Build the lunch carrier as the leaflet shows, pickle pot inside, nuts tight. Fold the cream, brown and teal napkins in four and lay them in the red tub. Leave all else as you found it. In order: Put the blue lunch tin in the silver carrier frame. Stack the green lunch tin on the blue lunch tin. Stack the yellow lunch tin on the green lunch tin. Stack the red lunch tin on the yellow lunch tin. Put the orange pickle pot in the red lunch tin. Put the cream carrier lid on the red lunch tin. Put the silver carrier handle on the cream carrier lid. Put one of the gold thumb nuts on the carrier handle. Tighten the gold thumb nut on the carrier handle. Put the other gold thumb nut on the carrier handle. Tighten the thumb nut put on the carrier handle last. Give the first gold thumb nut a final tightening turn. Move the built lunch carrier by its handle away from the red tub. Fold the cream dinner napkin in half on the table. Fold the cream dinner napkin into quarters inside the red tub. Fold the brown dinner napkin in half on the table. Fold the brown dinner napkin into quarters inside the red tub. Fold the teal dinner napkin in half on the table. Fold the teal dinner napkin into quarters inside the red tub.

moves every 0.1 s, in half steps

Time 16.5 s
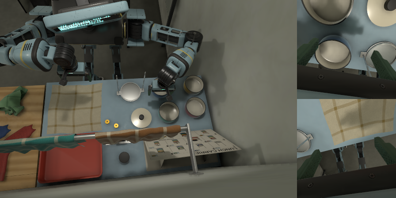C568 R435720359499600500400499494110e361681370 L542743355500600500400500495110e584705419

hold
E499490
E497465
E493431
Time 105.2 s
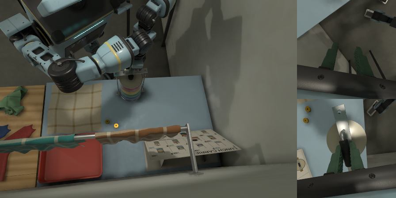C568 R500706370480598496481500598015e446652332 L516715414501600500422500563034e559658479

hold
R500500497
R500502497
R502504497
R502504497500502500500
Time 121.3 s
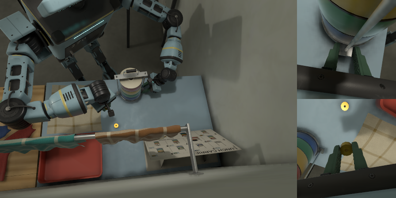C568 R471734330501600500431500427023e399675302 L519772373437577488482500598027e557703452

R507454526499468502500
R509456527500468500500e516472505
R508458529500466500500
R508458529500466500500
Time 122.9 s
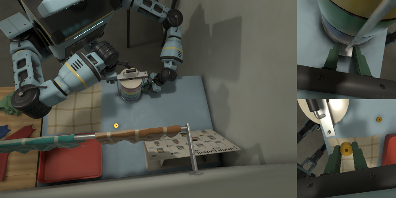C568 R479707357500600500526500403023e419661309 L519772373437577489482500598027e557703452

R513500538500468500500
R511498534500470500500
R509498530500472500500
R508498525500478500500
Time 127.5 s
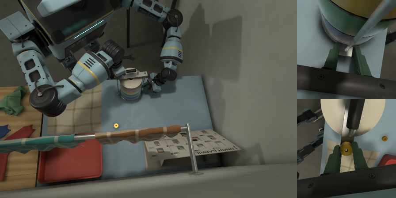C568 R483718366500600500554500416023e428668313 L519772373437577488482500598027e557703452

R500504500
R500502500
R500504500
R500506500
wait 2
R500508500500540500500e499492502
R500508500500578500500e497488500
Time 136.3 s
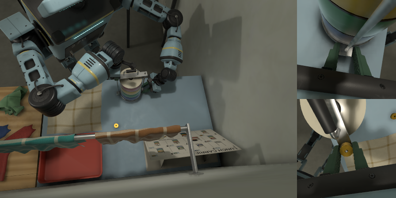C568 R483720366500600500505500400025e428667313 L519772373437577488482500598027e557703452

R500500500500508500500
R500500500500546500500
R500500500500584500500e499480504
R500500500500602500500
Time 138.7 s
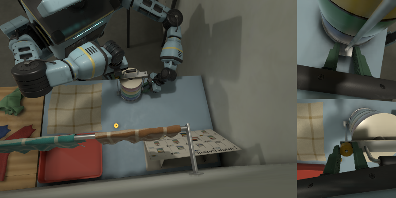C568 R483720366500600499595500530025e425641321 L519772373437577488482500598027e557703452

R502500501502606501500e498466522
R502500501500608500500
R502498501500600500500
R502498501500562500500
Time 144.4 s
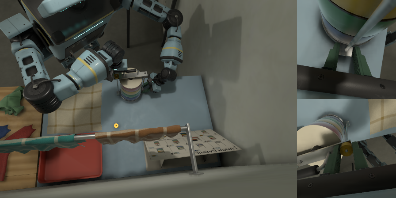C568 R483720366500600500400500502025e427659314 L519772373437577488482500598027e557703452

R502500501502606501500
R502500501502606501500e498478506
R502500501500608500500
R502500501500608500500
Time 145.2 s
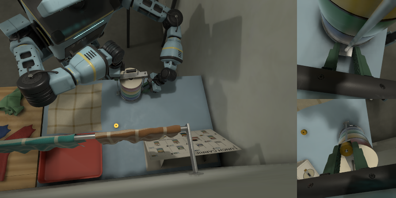C568 R483720366500600499506501600025e426649317 L519772373437577488482500598027e557703452

R502500501500606500500
R502500501501606498500
R502500501501608498500e496470515
R502500501502608501500
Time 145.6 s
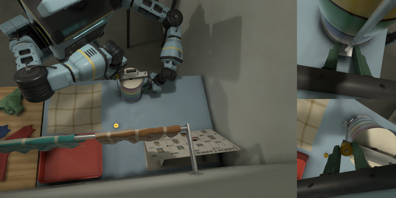C568 R483720366500600499576500565025e425644320 L519772373437577488482500598027e557703452

R502500501502606501500
R502500501500606500500
R502500501500606500500e498464524
R502500501500606500500
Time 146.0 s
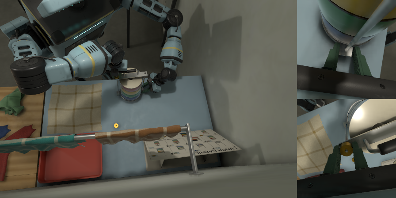C568 R483720366500600500600500490025e425637324 L519772373437577488482500598027e557703452

R502500501500584500500
R502500501500540500500
R502500501501510498500
hold
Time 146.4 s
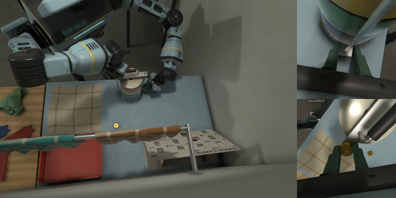C568 R483720366500600499589500454025e425634327 L519772373437577488482500598027e557703452

hold
R502500501500498500510
R502500501500498500507
hold
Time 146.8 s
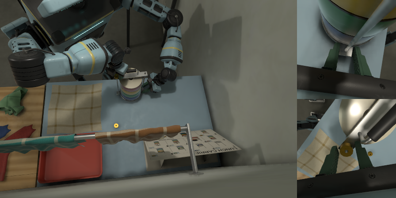C568 R483720366500600500589500454034e425634327 L519772373437577488482500598027e557703452

hold
R500500500500476500500
R500500500500434500500
R500500500500404500500
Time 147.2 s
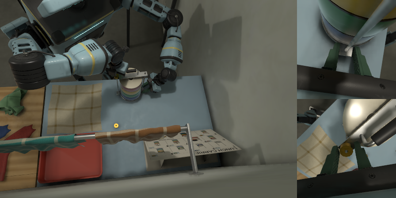C568 R483720367500600500594500467032e425636325 L519772373437577488482500598027e557703452

R500500500498394499500
R500500500498394499500e501526483
R500500500500394500500
R500500500500394500500
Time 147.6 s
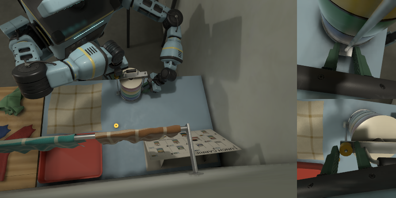C568 R483720367500600500585500553032e425643320 L519772373437577488482500598027e557703452

R500500500500394500500e501526486
R500500500498394499500
R500500500498394499500
R500500500500394500500e502524488
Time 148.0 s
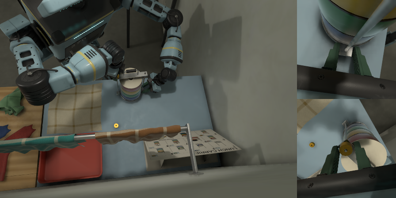C568 R483719366500600499521500598032e426649317 L519772373437577488482500598027e557703452

R500500500500392500500
R500500500498394499500
R500502500498394499500e502518494
R500500500500394500500
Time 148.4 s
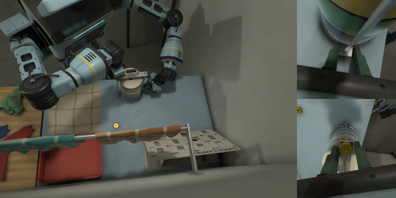C568 R483720367500600499444501583032e426654316 L519772373437577488482500598027e557703452

R500500500500392500500
R500500500500392500500
R500500500500394500500e502514497
R500500500498394499500
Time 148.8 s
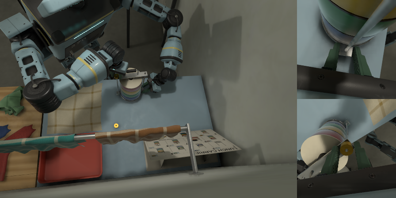C568 R483720367500600500401500517032e427658314 L519772373437577488482500598027e557703452

R498500499498394499500
R500500500500394500500
R500500500500394500500e502516497
R500500500500394500500
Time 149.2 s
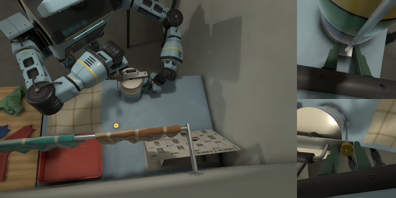C568 R483720366500600500419500441032e427663313 L519772373437577488482500598027e557703452

R500500500498394499500
R500502500498392499500e504512498
R500500500500392500500
R500500500500418500500
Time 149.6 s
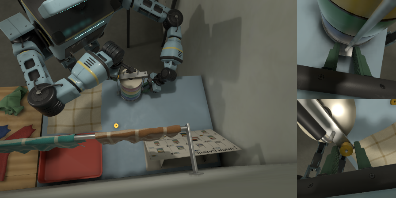C568 R483720366500600500487500401032e428666313 L519772373437577488482500598027e557703452

R500500500500460500500
R500500500
hold
hold
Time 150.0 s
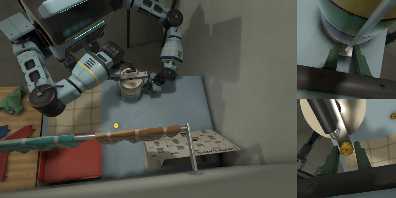C568 R483719366500600500505500400032e428667312 L519772373437577488482500598027e557703452

R500500500500502500480
hold
hold
hold
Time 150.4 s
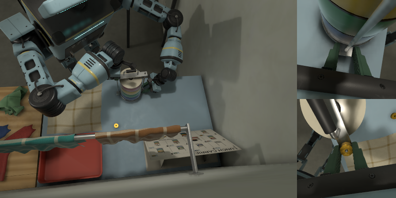C568 R483719366500600500504500400023e428667312 L519772373437577488482500598027e557703452

R500500500500506500500
R500500500500544500500
R500500500500586500500e498482503
R500500500500602500500
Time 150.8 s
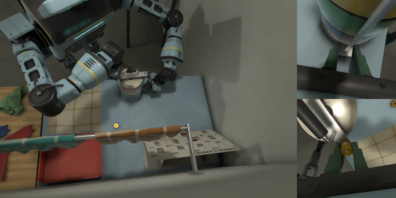C568 R483719366500600500472500404023e428666313 L519772373437577488482500598027e557703452

R500500500500606500500
R500500500502606501500
R500500500502608501500e498482503
R500500500502608501500
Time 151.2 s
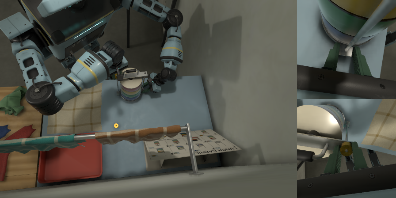C568 R483720366500600500412500453023e427662313 L519772373437577488482500598027e557703452

R502500501502606501500
R502500501502606501500e499478507
R502500501502606501500
R502500501502608501500
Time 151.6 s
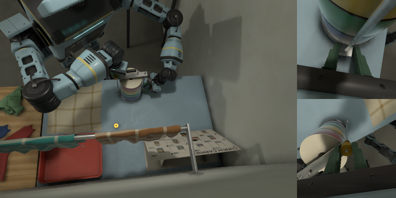C568 R483720366500600500402500522023e427658314 L519772373437577488482500598027e557703452

R502500501502608501500
R502500501502606501500e496478505
R502500501502606501500
R502500501502606501500
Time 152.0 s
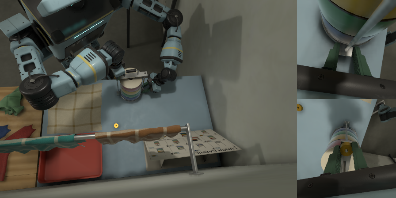C568 R483720366500600499457501590023e426653316 L519772373437577488482500598027e557703452

R502500501502608501500e498478509
R502500501502608501500
R502500501503606500500
R502500501501606498500e497472513
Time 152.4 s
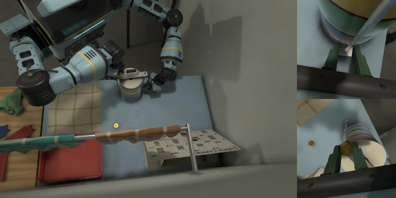C568 R483720366500600499536500593023e426648318 L519772373437577488482500598027e557703452

R502500501500606500500
R502500501502606501500
R502500501503606500500
R502500501501606498500e496468518
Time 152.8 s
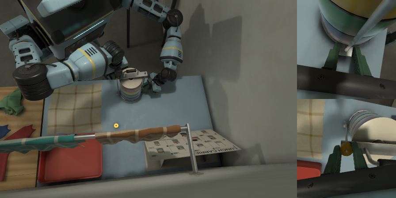C568 R483720366500600500592500539023e425642320 L519772373437577488482500598027e557703452

R502500501500606500500
R502500501500608500500
R502500501500600500500
R502500501500562500500
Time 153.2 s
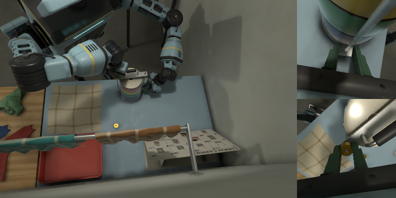C568 R483720366500600499593500463023e425636325 L519772373437577488482500598027e557703452

R502500501501522498500
hold
hold
R502500501500498500510
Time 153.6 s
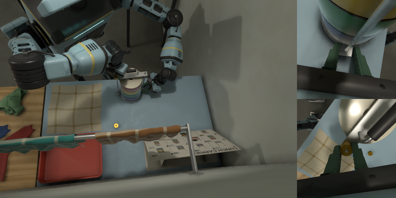C568 R483720366500600499588499453023e425635325 L519772373437577488482500598027e557703452

R502500501500498500509
hold
R500500500
R500500500500492500500
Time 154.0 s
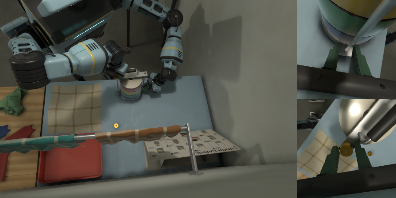C568 R483720367500600499589500454032e425635326 L519772373437577488482500598027e557703452

R500500500500456500500e499510492
R500500500500416500500
R500500500500396500500
R500500500500394500500
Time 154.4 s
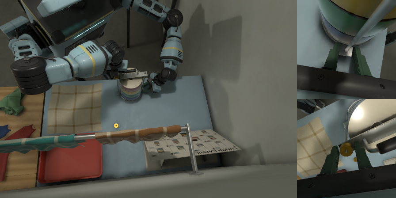C568 R483720367500600500600500505032e425640322 L519772373437577488482500598027e557703452

R500500500500394500500e501528483
R500500500498394499500
R500500500498392499500
R498500499500394500500e500524487
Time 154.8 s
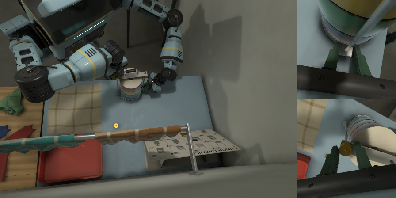C568 R483720367500600499565500576032e426646319 L519772373437577488482500598027e557703452

R498500499500394500500
R500500500498394499500
R502500501500394500500e502524488
R500500500500394500500
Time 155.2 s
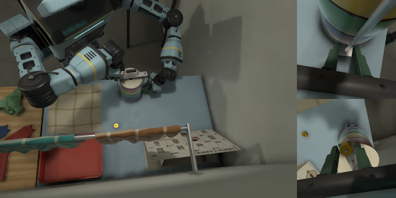C568 R483720367500600500491500600032e426651316 L519772373437577488482500598027e557703452

R500500500500394500500e502522491
R500502500500392500500
R501500498498394499500e502520494
R500500500498394499500
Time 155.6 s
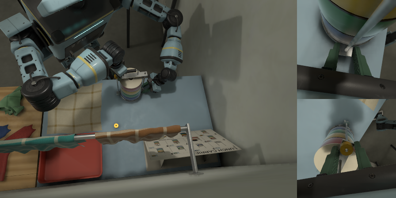C568 R483720366500600500428500570032e427656315 L519772373437577488482500598027e557703452

R500500500500394500500e502514497
R500500500500394500500
R500500500500394500500
R500502500500394500500
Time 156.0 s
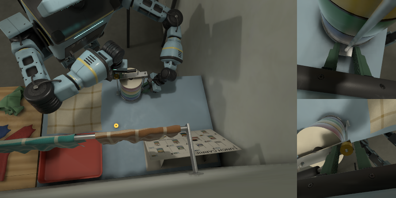C568 R483720367500600500401500487032e427661314 L519772373437577488482500598027e557703452

R500500500500394500500e501516496
R500500500498394499500
R500500500498392499500
R500500500500392500500e502512497
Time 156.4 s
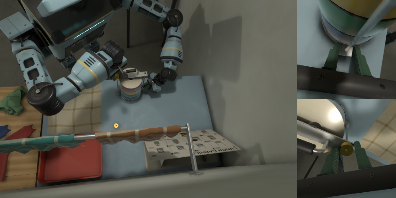C568 R483720366500600499441500419032e428665313 L519772373437577488482500598027e557703452

R500500500500394500500
R500500500500402500500
R500498500500438500500
R500500500500478500500
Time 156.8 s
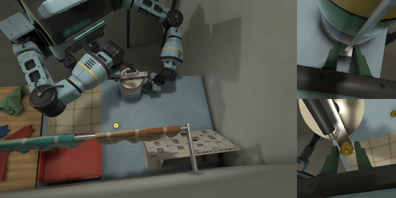C568 R483719366500600500503500400032e428668312 L519772373437577488482500598027e557703452

hold
hold
R500500500500500500480
hold
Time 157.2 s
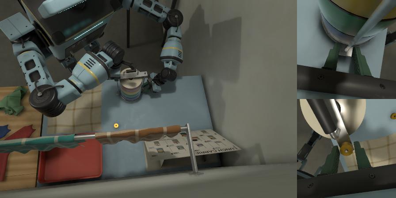C568 R483719366500600500505500400025e428668312 L519772373437577488482500598027e557703452

hold
hold
R500500500500508500500
R500500500500542500500
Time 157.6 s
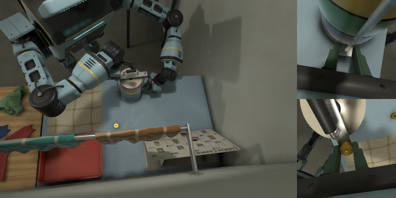C568 R483719366500600500503500400025e428668312 L519772373437577488482500598027e557703452

R500500500500578500500e498482503
R500500500500596500500
R500500500500600500500
R500500500502598501500
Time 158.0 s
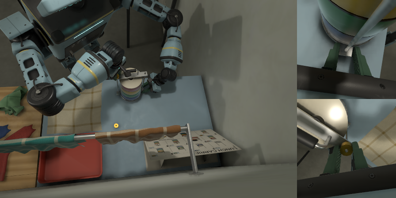C568 R483720366501600500441500420025e428664313 L519772373437577488482500598027e557703452

R500500500502598501500e499484502
R500500500500600500500
R502500501500600500500
R502500501502598501500e498478506
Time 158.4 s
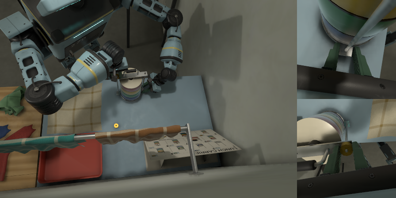C568 R483720366500600500402500481025e427661313 L519772373437577488482500598027e557702452

R502500501502598501500
R502500501500598500500
R502500501500600500500
R502500501500600500500
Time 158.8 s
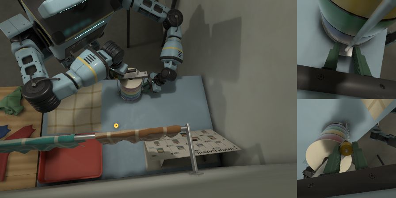C568 R483720366500600500411500545025e426657314 L519772373437577488482500598027e557703452

R502500501500592500500
R502500501500558500500
hold
hold
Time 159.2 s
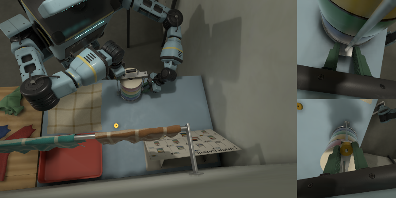C568 R483720366500600499446501584025e426655315 L519772373437577488482500598027e557703452

hold
R502500501502528501500e500490503
R502500501502558501500
R502500501500568500500
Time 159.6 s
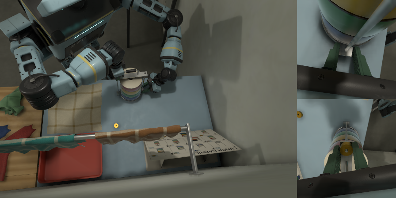C568 R483720366500600499465500594025e426653316 L519772373437577488482500598027e557703452

R502500501501568498500
R502500501501570498500
R502500501500570500500e497478508
R502500501502568501500
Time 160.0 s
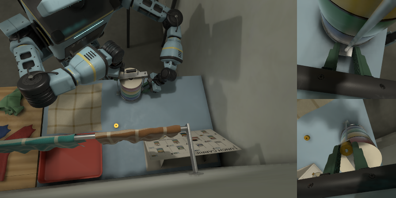C568 R483720366500600499517501599025e426650317 L519772373437577488482500598027e557703452

R502500501502568501500
R502500501500568500500
R502500501500570500500
R502500501500570500500
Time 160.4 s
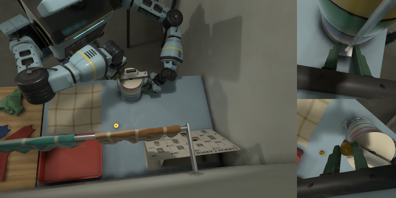C568 R483720366500600500564500577025e426646318 L519772373437577489482500598027e557703452

R502500501500564500500e498482509
R502500501500540500500
hold
hold
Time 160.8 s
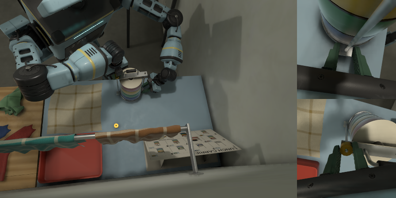C568 R483720366500600499584500554025e425644320 L519772373437577489482500598027e557703452

R502500501500522500500
R502500501500546500500
R502500501501554498500
R502500501501554498500e498480512
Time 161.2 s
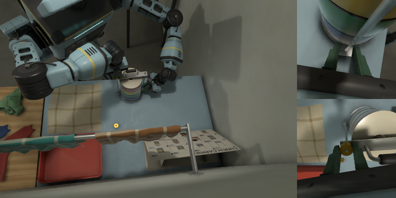C568 R483720366500600499596500528025e425642321 L519772373437577489482500598027e557703452

R502500501500554500500
R502500501500554500500
R502500501500556500500
R502500501501556498500
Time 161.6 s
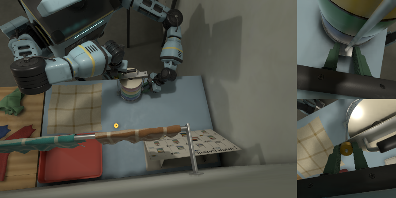C568 R483720366500600499599500487025e425638323 L519772373437577489482500598027e557703452

R502500501501554498500
R502500501502550501500
R502500501500532500500
hold
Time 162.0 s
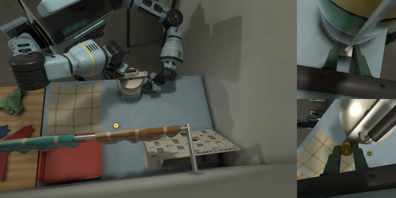C568 R483720366500600499589500454025e425635325 L519772373437577489482500598027e557703452

hold
hold
R502500501501498498510
R502500501501498498507
